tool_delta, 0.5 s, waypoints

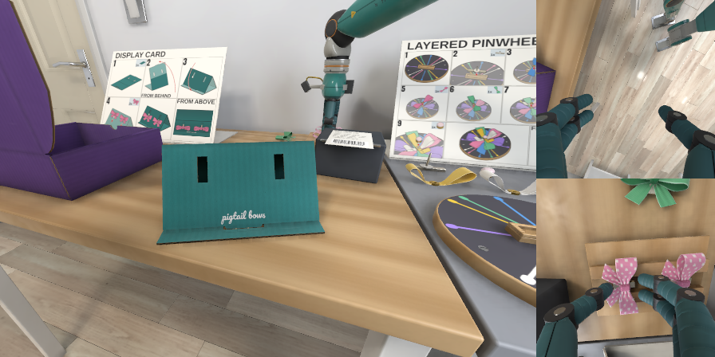R 166 128 573, 0 100 3, 30 -3 95, 32, tips 0 -25 146, 12 24 146, -12 24 147. L -321 34 81, 0 100 7, 8 7 -99, 85, tips 0 52 145, 12 -50 146, -12 -50 147. Base. Head -24 25. Camera 171, 0 43 90, 100 0 0

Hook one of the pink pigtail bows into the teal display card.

R500500500500501500487t500508500i500494500m500492500 L500500500500500500501t500500500i500500500m500500500 B500500500
